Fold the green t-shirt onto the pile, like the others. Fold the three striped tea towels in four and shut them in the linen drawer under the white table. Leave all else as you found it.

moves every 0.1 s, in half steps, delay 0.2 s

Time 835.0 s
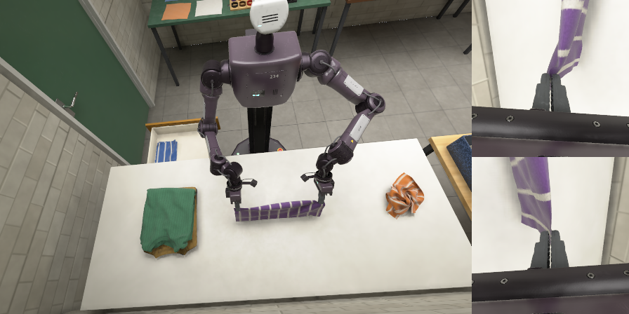C564 R483766307503583445504444417003e443744412 L580766314503583444496556583002e634706406

R499484499
L500500500
hold
hold
hold
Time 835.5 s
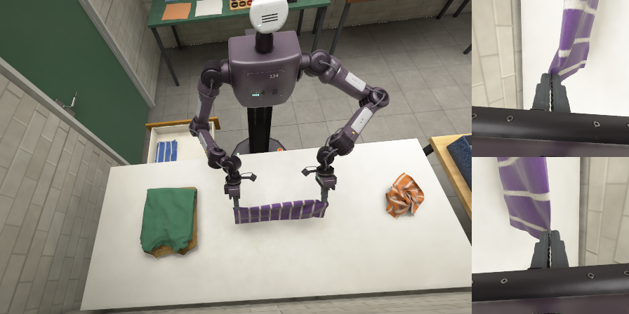C564 R483754305504572431504431428003e434741412 L581754311504572431496570572002e637703410

hold
R498498504
L499498501
hold
hold
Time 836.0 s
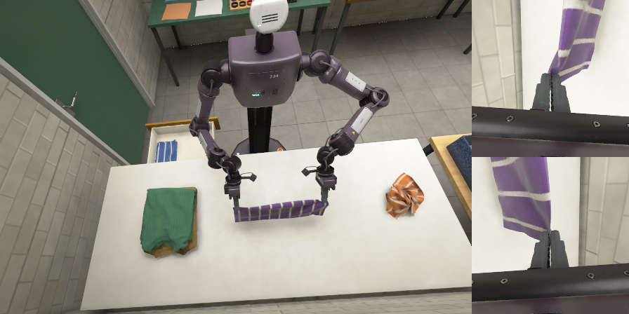C564 R483754305504572431504431428003e434741412 L581754311504572431496570572002e637703410

R497498503497500500500
hold
hold
hold
hold
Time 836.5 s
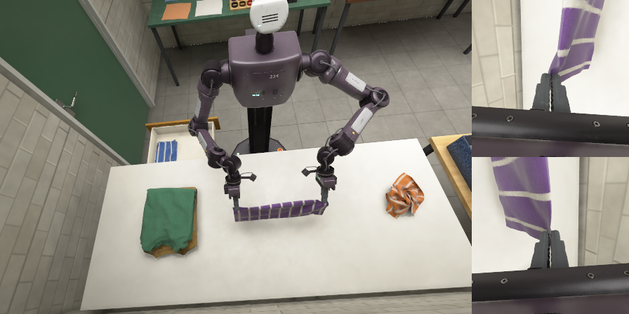C564 R482754305504572430504430428003e433741412 L581754311504572431496569572002e637703410

hold
hold
hold
hold
hold
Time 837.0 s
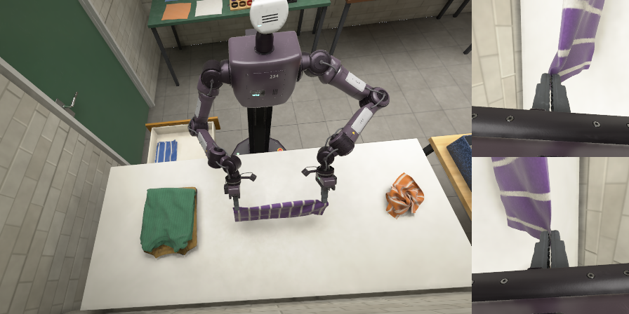C564 R482754305504572430504430428003e433741412 L581754311504572431496569572002e637703410

hold
R500522503503502500500 L500522503503500500500
R498546504507502502500 L498546504507500499500
R497554503508500500500 L498554504508500500500
R497550506507500499500 L500550508508500500500
R498540527506500500500 L498538527506500500500
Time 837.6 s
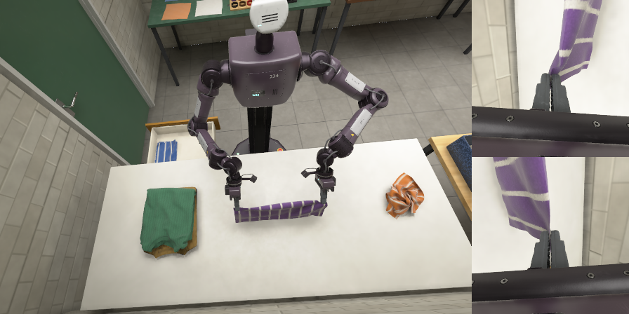C564 R483759305503574433504433426003e432740412 L580759311504574433496567574002e637705410

R496526548504500502500 L496524548504500502500e510494516
R497520558503500500500 L497520558503500500500
R497520558504500499500 L497520555503500500500
R496524548 L496524548503500500500
R495528538 L496526540
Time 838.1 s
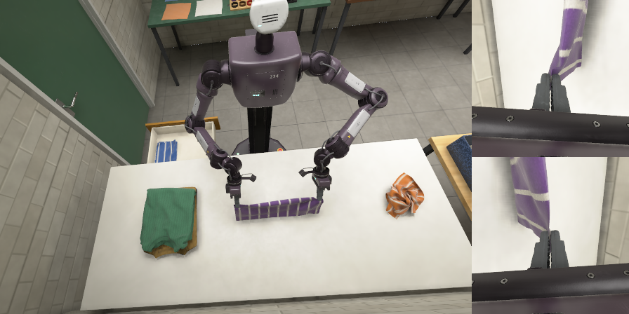C564 R482770314503577437504437423003e427740418 L580770320504578437496563578002e638705413

R496528537 L498528538
R498528538 L498526538
R499526540 L498526538
R496528540 L496528540
R498530535 L496530537
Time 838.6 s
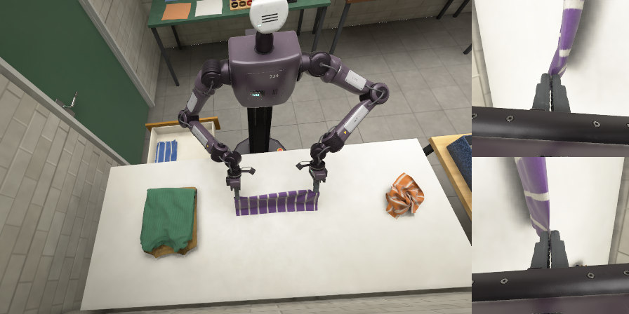C564 R481777325503578438504438422003e418736425 L580777331504579438496562579002e641704420

R499532531497500500500 L498532532497502500500
R498534530 L498534530
R497534531497500500500 L498534530497500500500
R498534532496500501500 L499532531494498500500
R498534532494500500500 L498532532
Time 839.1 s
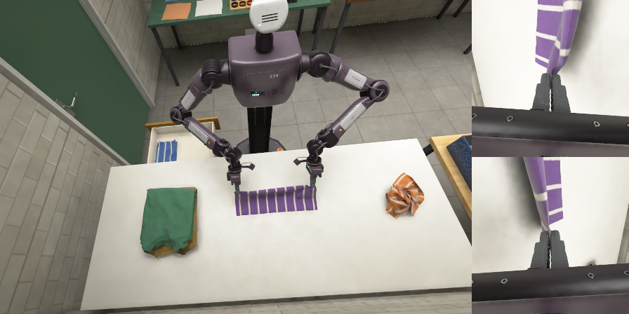C564 R481785334503578437504437422003e410729426 L579785340503578438497562578002e642705424

R497534531 L498534532496500498500
R498534530496500498500 L497534531494500500500
R499534531494500500500 L498534530494500500500
R498532530 L498532530494500500500
R498524524497500500500 L498522524
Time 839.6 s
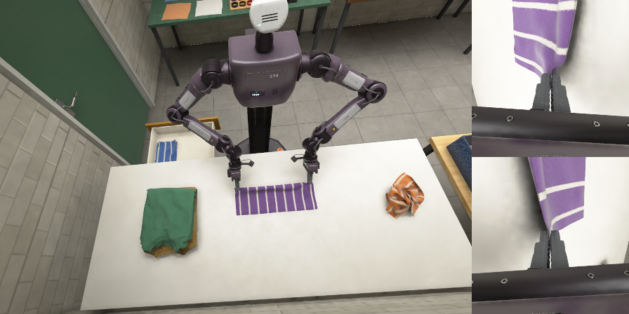C564 R481795342503576435503435424003e408727426 L578795348504576435496565576002e641708427

R500514517 L500514517
R501506510
R500500503 L498500504
R499498501
hold
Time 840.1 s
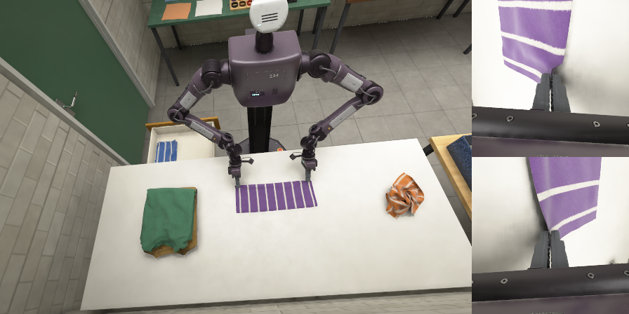C564 R480802348503574433503433426003e408728427 L578802354504574433496567574002e640711428

hold
hold
R500498500 L500500500
R501500499
hold
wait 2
